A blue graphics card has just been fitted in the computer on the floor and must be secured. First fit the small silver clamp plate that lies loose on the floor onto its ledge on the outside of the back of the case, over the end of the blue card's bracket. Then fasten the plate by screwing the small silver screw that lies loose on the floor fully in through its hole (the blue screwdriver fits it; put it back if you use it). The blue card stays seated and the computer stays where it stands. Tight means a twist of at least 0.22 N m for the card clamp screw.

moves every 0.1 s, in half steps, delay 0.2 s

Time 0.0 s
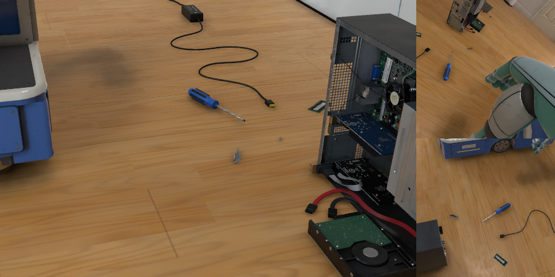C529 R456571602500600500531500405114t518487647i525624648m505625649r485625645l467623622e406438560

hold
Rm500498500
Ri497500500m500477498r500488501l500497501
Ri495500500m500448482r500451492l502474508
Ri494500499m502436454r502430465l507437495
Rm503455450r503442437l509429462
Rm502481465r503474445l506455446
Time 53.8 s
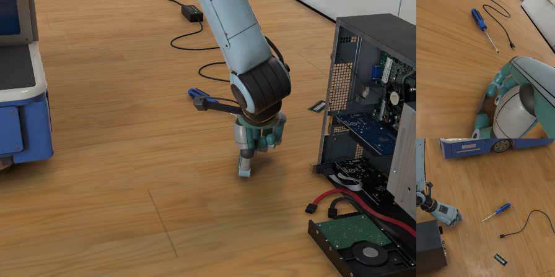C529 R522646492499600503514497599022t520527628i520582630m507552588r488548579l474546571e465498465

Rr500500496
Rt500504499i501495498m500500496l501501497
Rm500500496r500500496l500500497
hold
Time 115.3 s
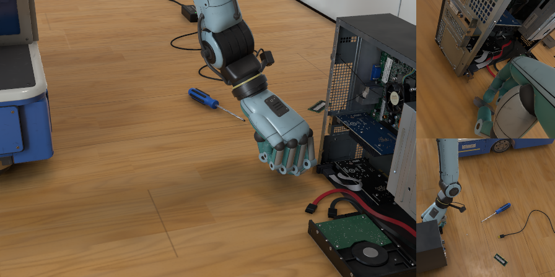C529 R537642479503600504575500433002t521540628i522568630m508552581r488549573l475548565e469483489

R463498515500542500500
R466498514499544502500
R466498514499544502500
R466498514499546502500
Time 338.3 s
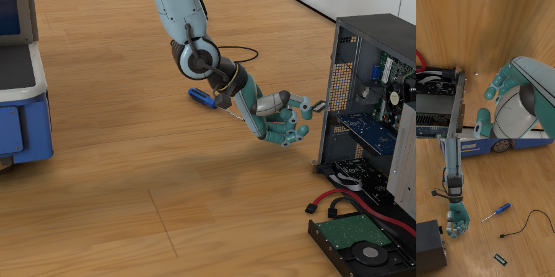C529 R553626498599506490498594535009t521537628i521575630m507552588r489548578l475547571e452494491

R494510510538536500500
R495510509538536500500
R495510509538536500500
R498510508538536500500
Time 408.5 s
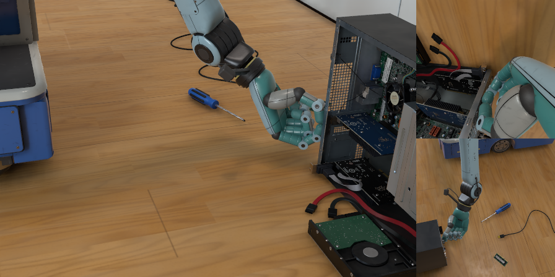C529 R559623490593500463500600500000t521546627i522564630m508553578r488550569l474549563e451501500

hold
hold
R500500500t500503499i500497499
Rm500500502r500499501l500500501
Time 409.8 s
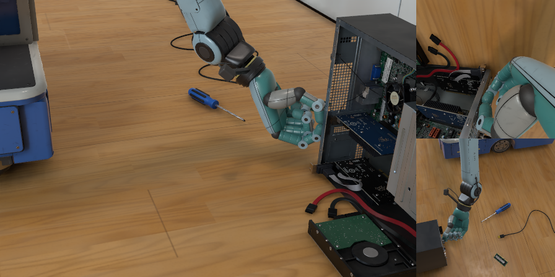C529 R559623490593503462499600504000t521546628i522564631m508552580r488550572l475548565e453498500

hold
hold
R500498500
hold
R501498498
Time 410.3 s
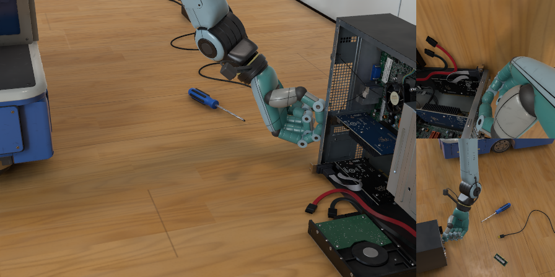C529 R559623490592505462497600507000t521546628i522564631m508552580r488550572l475548565e453497500

hold
hold
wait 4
R503498499
hold
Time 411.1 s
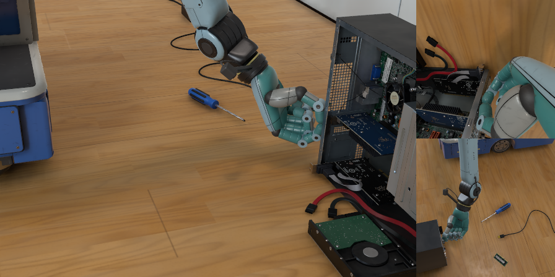C529 R559623490592505462497600507000t521546628i522564631m508552580r488550572l475548565e453497500

hold
hold
Ri501497498
Ri501496498m500500499r500500499l500501499
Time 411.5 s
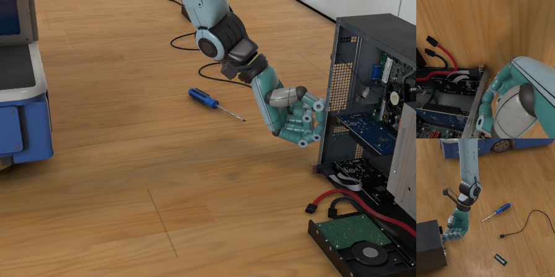C529 R559623490592505462497600507000t521546628i522564630m508552580r488550572l475548565e454497500

Rt501504498r500500498l500501498
Rm500500498
Rm500500498r500501498
Rl500501499
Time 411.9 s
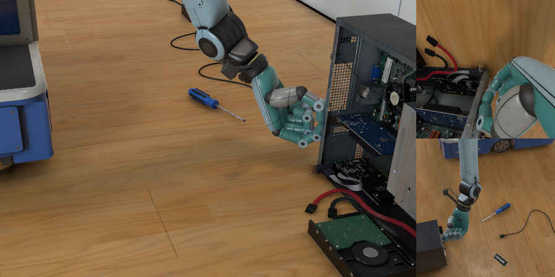C529 R559623490592505462497600507000t521546628i522564630m508552579r488550570l474548563e454497500

Rm500500498
hold
R503498499
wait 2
R503500499
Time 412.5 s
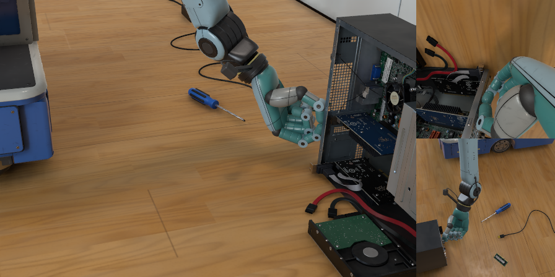C529 R559623490592505462497600507000t521546628i522564630m508552577r488551569l474549563e454497500

hold
hold
hold
hold
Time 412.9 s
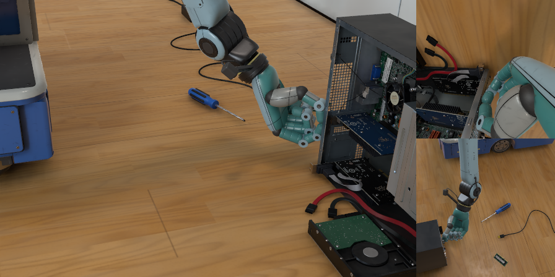C529 R560623491592505462497600507000t521546628i522564630m508552576r488551569l474549563e454497500

R503500499
hold
hold
hold
R501500498
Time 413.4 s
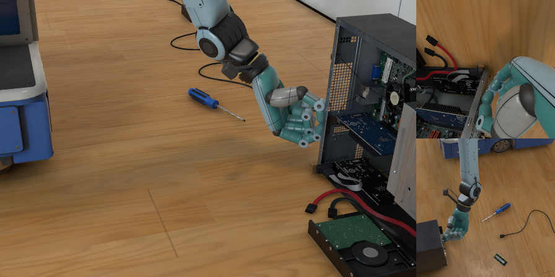C529 R560623491592505462497600507000t521546628i522564630m508552576r488551569l474549563e454497500

R498498499
hold
hold
Rt500503499i500497498m500500501
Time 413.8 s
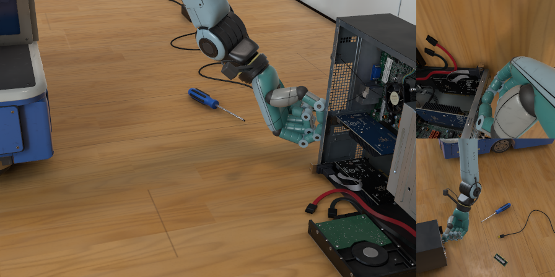C529 R559623491592505462497600507000t521546628i522564630m508552576r488551569l474549563e454497500

Rt500502499m500500502r500499501l501499501
Rm500500503r500499502l501499502
R500500500
R500500500500502500500m500500502
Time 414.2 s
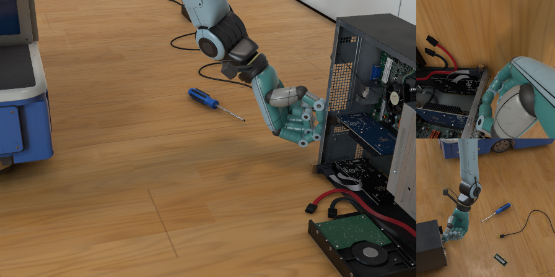C529 R559623490592505462497600507000t521546628i522564630m508552578r488550570l474548564e454497500

R502500501500512500500
R502502501500520500500
R502502501500520500500
hold
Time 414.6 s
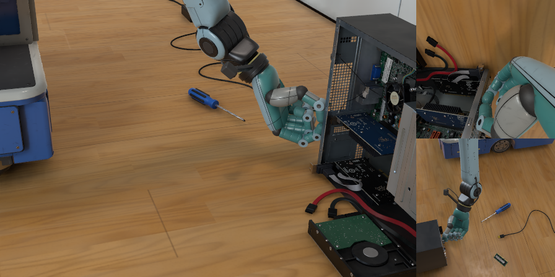C529 R560623490590505458498600507000t521546628i522564630m508552580r488550571l475548564e454497501

hold
hold
R500498500
hold
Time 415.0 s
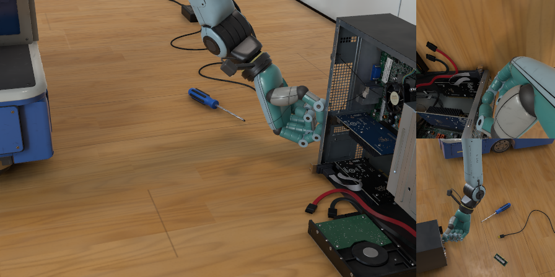C529 R559623490588505453498600507000t520546628i522564630m508552580r488550571l475548564e455498503

hold
hold
hold
hold
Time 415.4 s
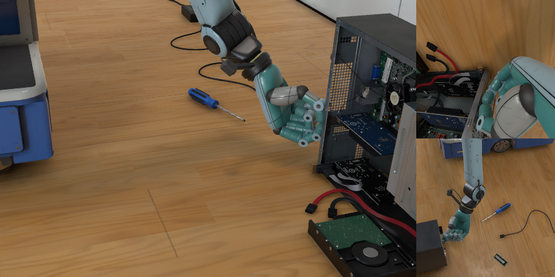C529 R559623490588505452498600507000t520546628i522564630m508552580r488550571l475548564e455498503

hold
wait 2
R499500502
hold
hold
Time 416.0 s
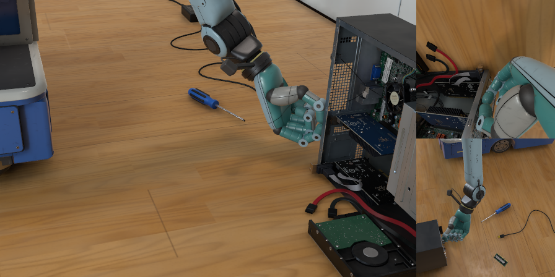C529 R559623490588505452498600507000t521546628i522564630m508552580r488550571l475548564e455498503

hold
hold
R499500502
hold
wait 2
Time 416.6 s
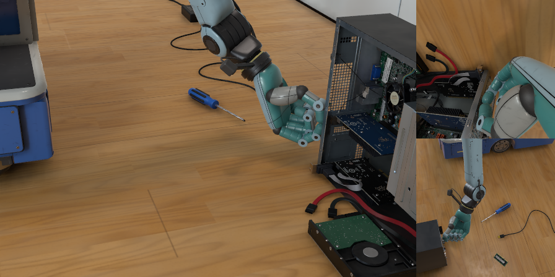C529 R559623491588505453498600507000t521546628i522564630m508552580r488550571l475548564e455498503

hold
hold
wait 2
Rt501503498i500498499m500500501r500500501l500499501
R501498498
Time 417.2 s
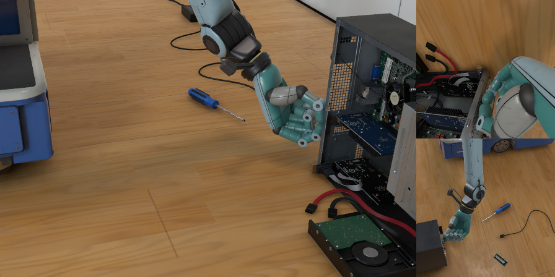C529 R559623491588505453498600507000t521546628i522564630m508552580r488550571l475548564e455498503

hold
hold
hold
hold
